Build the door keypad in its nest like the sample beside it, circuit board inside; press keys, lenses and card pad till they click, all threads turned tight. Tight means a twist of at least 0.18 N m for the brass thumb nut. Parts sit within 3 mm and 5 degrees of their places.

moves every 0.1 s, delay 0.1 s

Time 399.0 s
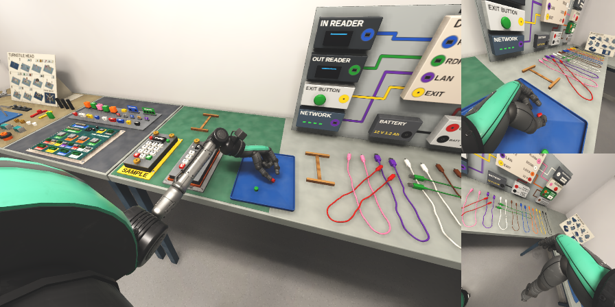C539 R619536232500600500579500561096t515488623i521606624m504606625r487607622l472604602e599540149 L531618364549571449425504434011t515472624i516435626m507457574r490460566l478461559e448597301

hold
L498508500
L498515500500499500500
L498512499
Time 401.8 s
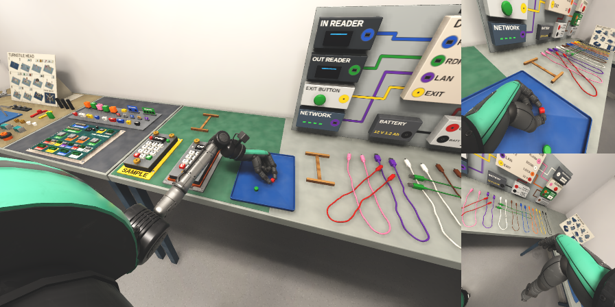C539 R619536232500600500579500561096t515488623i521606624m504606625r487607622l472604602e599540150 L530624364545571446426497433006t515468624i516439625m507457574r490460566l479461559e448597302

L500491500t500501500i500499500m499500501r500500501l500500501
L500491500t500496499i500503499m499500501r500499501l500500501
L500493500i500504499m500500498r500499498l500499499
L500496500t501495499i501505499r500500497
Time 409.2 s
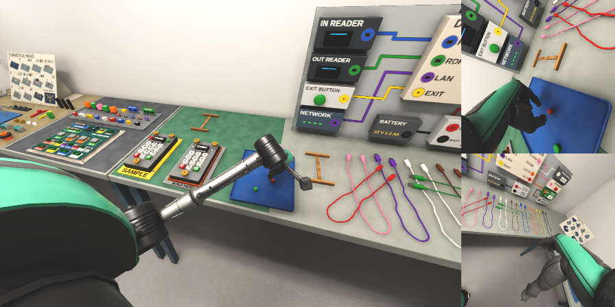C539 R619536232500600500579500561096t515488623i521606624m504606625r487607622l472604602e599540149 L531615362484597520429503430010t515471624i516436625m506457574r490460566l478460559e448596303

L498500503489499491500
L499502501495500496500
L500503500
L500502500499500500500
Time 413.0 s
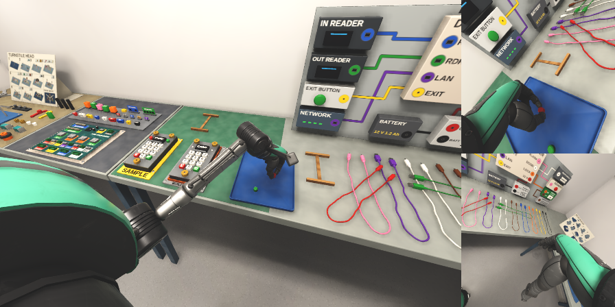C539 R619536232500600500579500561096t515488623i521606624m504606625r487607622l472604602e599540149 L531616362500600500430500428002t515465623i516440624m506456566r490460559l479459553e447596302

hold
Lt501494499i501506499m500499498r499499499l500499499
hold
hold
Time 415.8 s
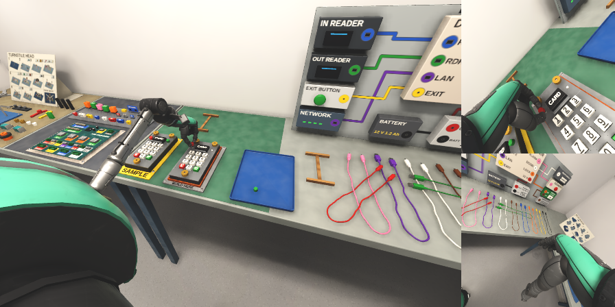C539 R619536232500600500579500561096t515488623i521606624m504606625r487607622l472604602e599540149 L456612404500600500446500416002t516465624i516441625m506455563r490457556l478458551e419583306

hold
L500501500
hold
hold
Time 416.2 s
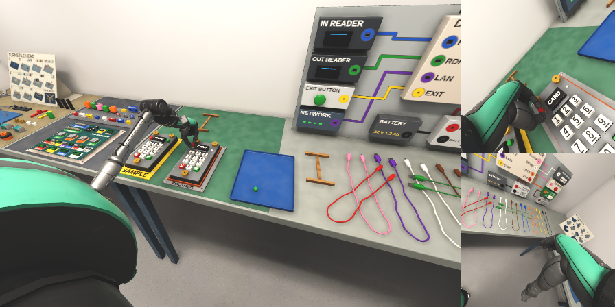C539 R619536232500600500579500561096t515488623i521606624m504606625r487607622l472604602e599540150 L456613404500600500447500416002t516465624i516441625m506455563r490457556l478458551e420583306

hold
L500501499t501489497i502511497
L501502499t501487496i502512496
L501503500i502513496
L500504500
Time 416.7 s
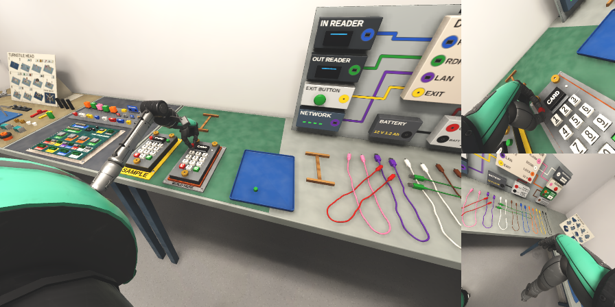C539 R619536232500600500579500561096t515488623i521606624m504606625r487607622l472604602e599540150 L456614404500600500447500416002t516465624i516441625m506455563r490457556l478458551e420584305

L500505500
L500504500t501491497i502510496
Lt500497499i500503499
Lt500501500i500499500
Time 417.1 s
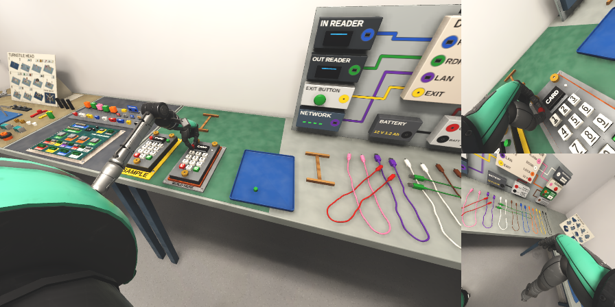C539 R619536232500600500579500561096t515488623i521606624m504606625r487607622l472604602e599540150 L456615404500600501447500415002t515465624i516441625m506455563r490457556l478458551e420584305

L500499500t500501500i499498500
L500496500t500502500i500498500
L499491500i500498500
L499487501t500498500i500501500m500501512r500503510l501503508
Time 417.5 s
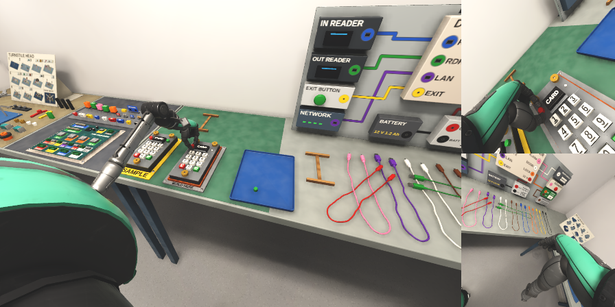C539 R619536232500600500579500561096t515488623i521606624m504606625r487607622l472604602e599540149 L456615403500600500446500416005t515467624i516439625m506455563r490457556l478458551e420584305

L500490501t500496500i500503500
L500496500
Lt500496500i500504500r500500503
Lt500497500i500504500l500500501
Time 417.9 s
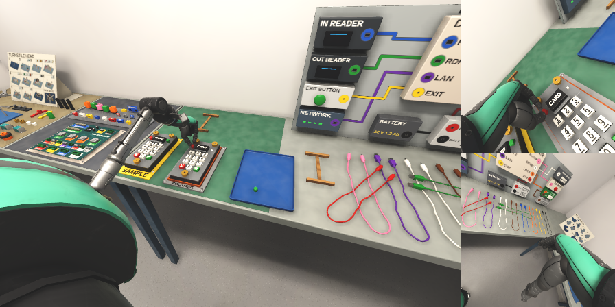C539 R619536232500600500579500561096t515488623i521606624m504606625r487607622l472604602e599540150 L456612404500600500447500415000t515464624i516441625m506456574r490460565l479461559e419583306

L500501500t500497500
L500502500t500497500i501504500
L500503500t500497500i501504500
L500504500t500497500i501504500
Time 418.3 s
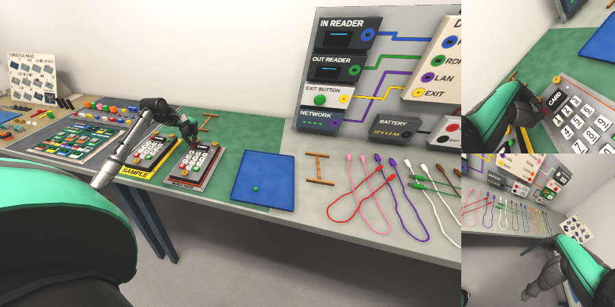C539 R619536232500600500579500561096t515488623i521606624m504606625r487607622l472604602e599540150 L456612404500600500447500415000t515460624i516445625m506456575r490460566l479461560e420583306

L500505500t500499500
L500505500t500494498i500506498m500500499r500500499l500500499
L500506499t501489496i502511496m500500497r500500497l501500497
L500507500t501485495i502514494
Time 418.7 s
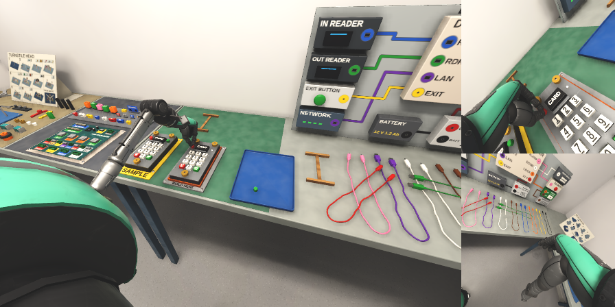C539 R619536232500600500579500561096t515488623i521606624m504606625r487607622l472604602e599540150 L456613404500600501447501416000t515459624i516448625m506456574r490460566l478461559e420583306

L500507500m500500497r500500497
Lm500500497r500500497l501500497
Lm500500497
Lm500500497r500500497
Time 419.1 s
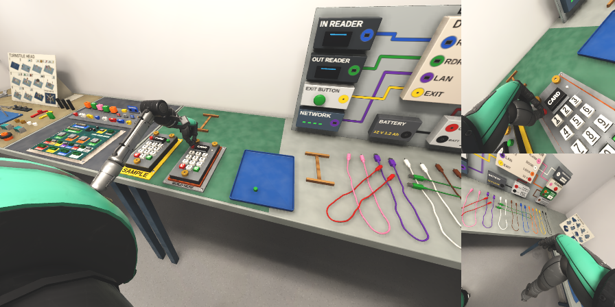C539 R619536232500600500579500561096t515488623i521606624m504606625r487607622l472604602e599540150 L456613404500600501447501415000t515458624i517448625m506456570r490460562l479461556e420584306

L500508500m500500497r500500497l500500498
L500510500m500500497l500500498
L500513500m500500497r500499497l500499498
Lm500500497
Ll500499499
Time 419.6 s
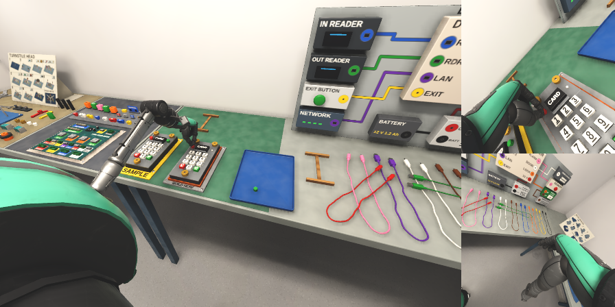C539 R619536232500600500579500561096t515488623i521606624m504606625r487607622l472604602e599540150 L456613405500600502447502415000t515458624i517448625m506456566r491460558l479461553e420584306

Lt502492497i502509497m500499498r499499499l500499499
Lt501494498i501506498m500499501r499499501l500499500
Li501507498m500500502l500500502
L500516500t501493498i501508497r500500502
L499518500t502492497i502510496r500500501
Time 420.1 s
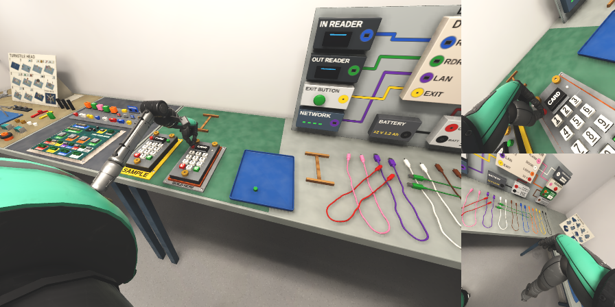C539 R619536232500600500579500561096t515488623i521606624m504606625r487607622l472604602e599540150 L456613405500600502447502415000t515458624i517448625m506455565r490458558l479459552e420584306

Lt502490497i502510496
L500518500t502489496i502512496m500500499r500499499l500499499
Lt502488496i502513495
Lt502487495i502514494m500499498r500499498l500499498
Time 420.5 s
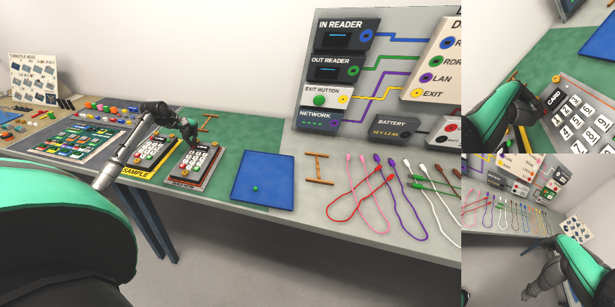C539 R619536232500600500579500561096t515488623i521606624m504606625r487607622l472604602e599540151 L456614405500600502447502415000t515458624i517448625m506456566r490458559l478459553e420584307

L500517500i502513494
L499513500t501493497i501507497m500500501r500500501l501501501
L499509500t501505500i500495500m500501505l501502503
L500504500t501513501i499488500m500501508r500501505l501502506
L500497499t500514501i498486500m500500504r500501504
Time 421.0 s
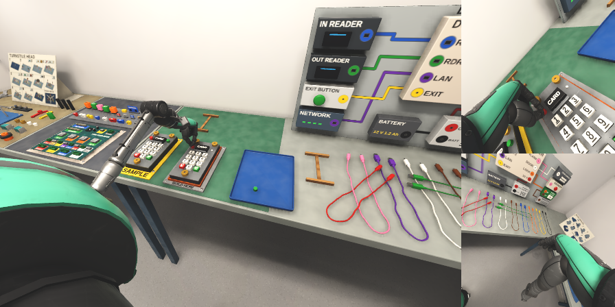C539 R619536232500600500579500561096t515488623i521606624m504606625r487607622l472604602e599540150 L456614405500600502447502415000t514458624i517448625m506455565r490458558l478459552e420584307

L502485497t500516501i498486500m500500502
L508474493t500508500i499495500m500500502r500500502l500500502
L524481479500499500500t500501500r500500502l500500502e502506494
L539494466m500500502r500500502
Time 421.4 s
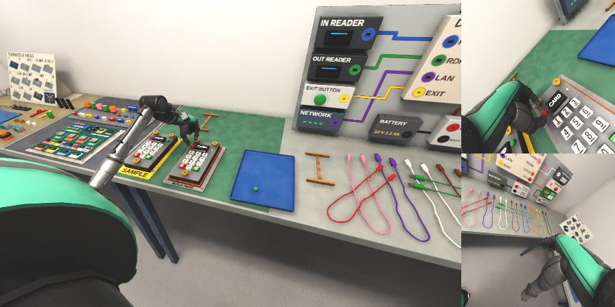C539 R619536232500600500579500561096t515488623i521606624m504606625r487607622l472604602e599540149 L458608402500600500447500415014t515474624i515433625m506456571r490459563l479461558e419582306

L548504459i500502500m500500502r500500502
L549505458499499500500
L548505458499499499500r500501501
L548505458500499499500r500501501
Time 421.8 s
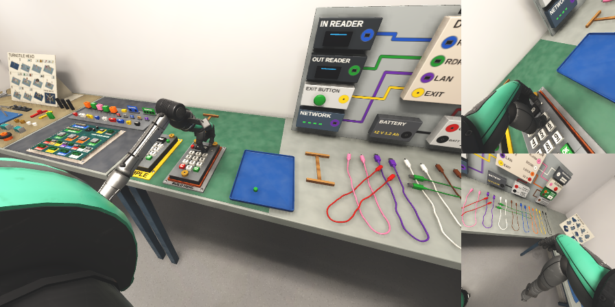C539 R619536232500600500579500561096t515488623i521606624m504606625r487607622l472604602e599540150 L476608387500600501448500415012t515472624i515434625m507456574r490459565l479461559e421589300

L548505458500499500500
L548505459499499500500
L548505459499499500500
L547505460
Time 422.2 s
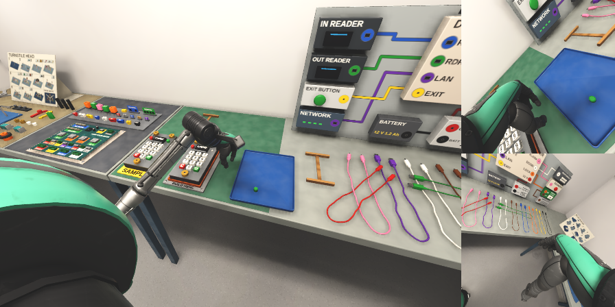C539 R619536232500600500579500561096t515488623i521606624m504606625r487607622l472604602e599540150 L497610370500600501450501414012t515472624i515435625m507456574r490460566l479461559e427595296

L540507466500499499500
L531510474
L517512485
L507510494
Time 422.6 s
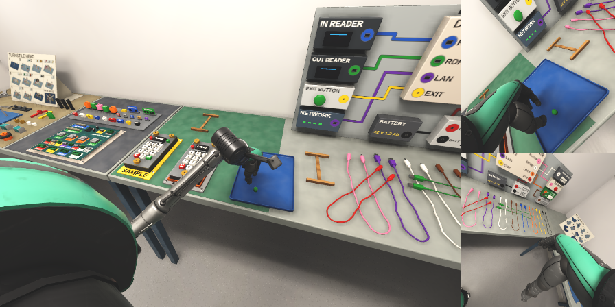C539 R619536232500600500579500561096t515488623i521606624m504606625r487607622l472604602e599540150 L514613355500600501451501413012t515472624i515435625m507456574r490460566l479461559e435600293

L501508499
L500505500
hold
L500501500
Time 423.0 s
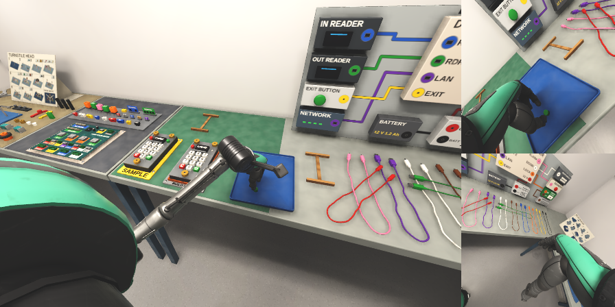C539 R619536232500600500579500561096t515488623i521606624m504606625r487607622l472604602e599540149 L516616354500600501451501413012t515472624i515435625m507456574r490460566l479461559e436601292

hold
hold
hold
L500505500
L500510500
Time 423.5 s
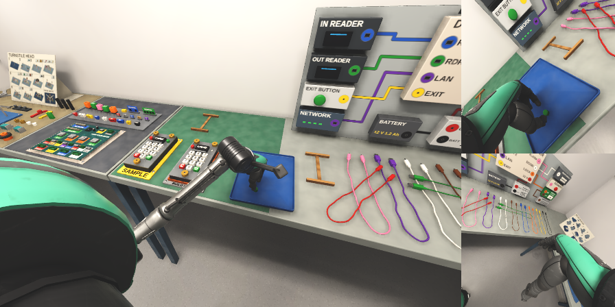C539 R619536232500600500579500561096t515488623i521606624m504606625r487607622l472604602e599540149 L516617354500600501451501413012t515472624i515435625m507456574r490460566l479461559e435601292

L500512500
L500510500
L499506500
hold
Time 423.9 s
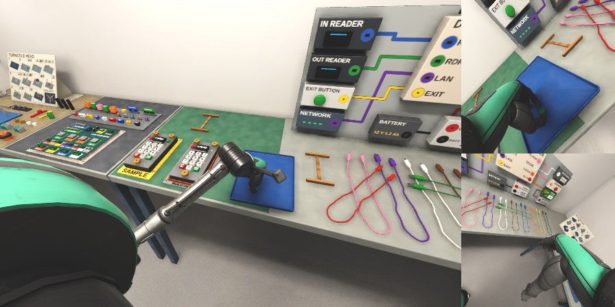C539 R619536232500600500579500561096t515488623i521606624m504606625r487607622l472604602e599540149 L516621354500600501451501413012t515472624i515435625m507456574r490460566l479461559e435601290

hold
hold
L500501500
L500502500
L500503500
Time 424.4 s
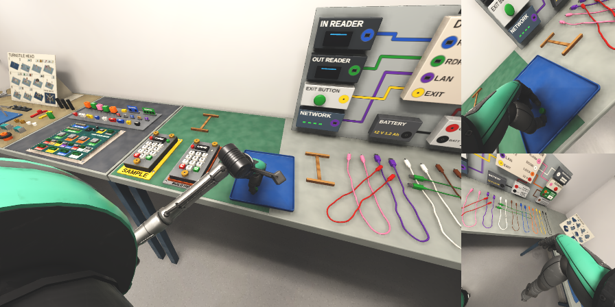C539 R619536232500600500579500561096t515488623i521606624m504606625r487607622l472604602e599540149 L515622354500600501451501413012t515472624i515435625m507456574r490460566l479461559e434601290

L500504500
L500504500
L500503500
L500500500
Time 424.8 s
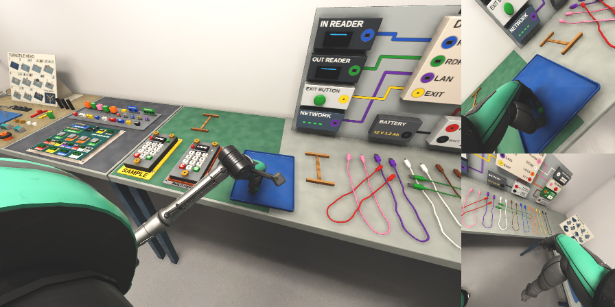C539 R619536232500600500579500561096t515488623i521606624m504606625r487607622l472604602e599540150 L515623354501600501451501413012t515472624i515435625m507456574r490460566l479461559e434601290

hold
Lt501500500
hold
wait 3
L500500501t501496499i501503499m500500499r500500499l500500499
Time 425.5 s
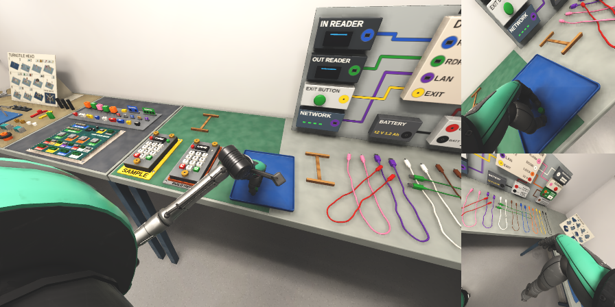C539 R619536232500600500579500561096t515488623i521606624m504606625r487607622l472604602e599540150 L515623354500600501451501413012t515472624i515435625m507456574r490460566l479461559e434601289

Lt501492498i501507498m500500497r500500497l501500497
hold
Lt500495499m500500497r500500497
Li500503500m500500497r500500497l501500498
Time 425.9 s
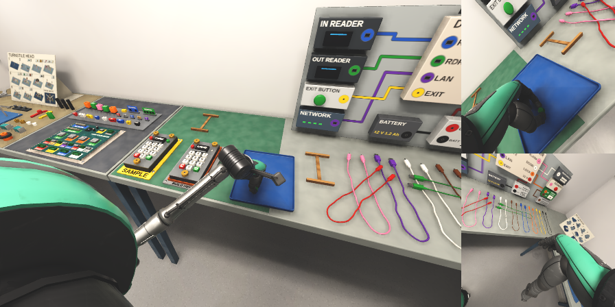C539 R619536232500600500579500561096t515488623i521606624m504606625r487607622l472604602e599540149 L515623354500600501451501413003t516466623i516440624m507456571r490460563l479461557e434601289

L500500500m500500497l500500498
L500498500t500496499i500504499m500500497r500500497l500500498
L500486500t500495499m500500497r500500497l500500498
L498472502m500500497l500499498
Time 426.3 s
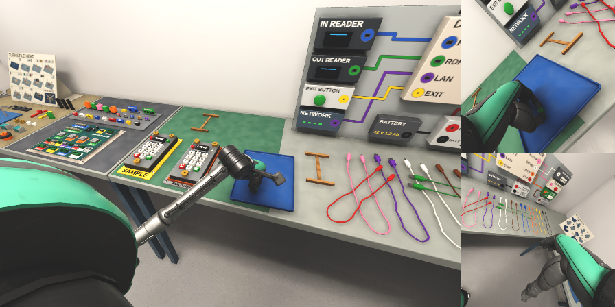C539 R619536232500600500579500561096t515488623i521606624m504606625r487607622l472604602e599540149 L515623354500600501451501413003t515466623i516441624m507456567r490460560l479461554e434601290

L491462511m500500497r500499497l500499498
L481461521i501504499m500500497l500499498
L469473534499501501500t501496499m500499498
L461489544499502501500i501505499r499499499l500499499
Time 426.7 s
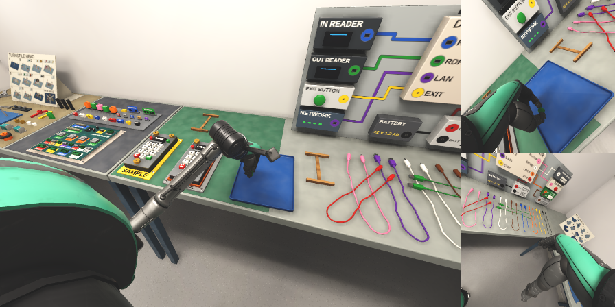C539 R619536232500600500579500561096t515488623i521606624m504606625r487607622l472604602e599540150 L512609359501600501451501413002t515466623i516440624m507456564r490459557l479460552e435598296

L458498549
L457500549500501500500r499498499l500499499
L457499548501502500500t500495499
L458498547
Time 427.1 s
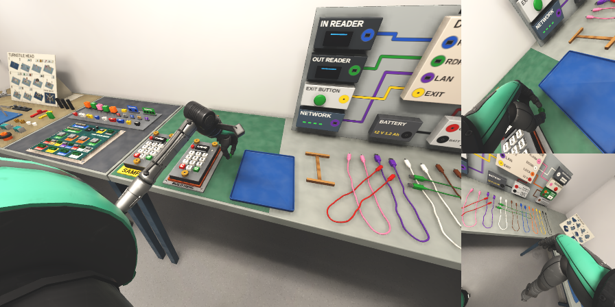C539 R619536232500600500579500561096t515488623i521606624m504606625r487607622l472604602e599540149 L492606380500600499449499414003t516466623i516441624m507455563r490458556l478458551e429593301

L463500541
L470502532500501500500
L482505520
L492508510
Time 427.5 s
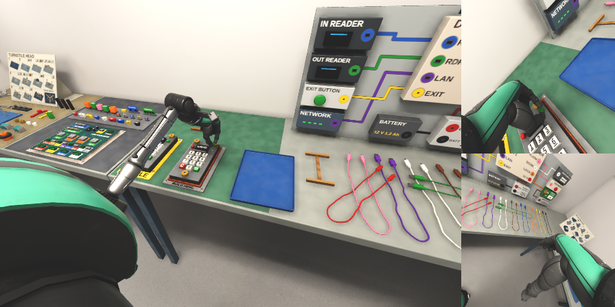C539 R619536232500600500579500561096t515488623i521606624m504606625r487607622l472604602e599540149 L478607396500600499447500415003t515466623i516441624m507455563r490457556l478458551e426587306

L498510503
L499511500
L500510500
L500509500t501495499i500506499
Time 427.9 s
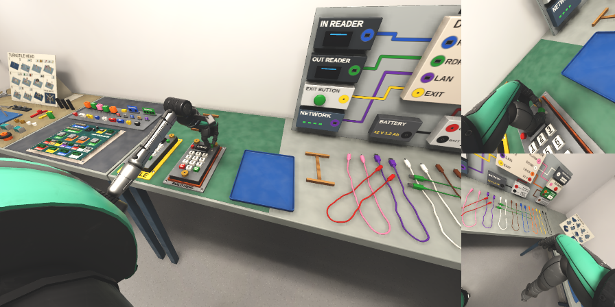C539 R619536232500600500579500561096t515488623i521606624m504606625r487607622l472604602e599540149 L476611397500600500447500415003t515466623i516441624m507455563r490457556l478458551e426587307

L500507500
L500504500
L500502500t502493498i501507498
hold
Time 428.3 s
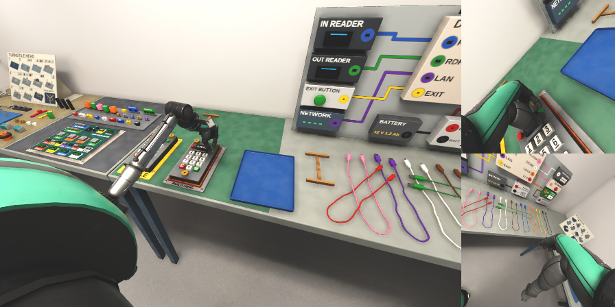C539 R619536232500600500579500561096t515488623i521606624m504606625r487607622l472604602e599540149 L476614398500600500447500415003t515466624i516441625m507455563r490457556l478458551e426588306

hold
hold
L500500500502500499500t501489497i502511496
L500501499503500497500t501488497i502512496
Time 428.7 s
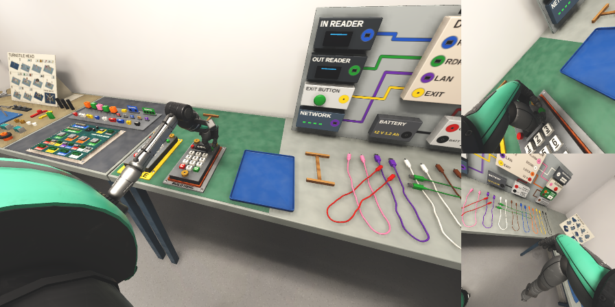C539 R619536232500600500579500561096t515488623i521606624m504606625r487607622l472604602e599540149 L476614398500600500447500415002t516465624i516441625m507455563r490457556l478458551e427588306

L500503499t501488496
L500504500t501488496i502513496
L500504500
L500504500t501491498i502510497
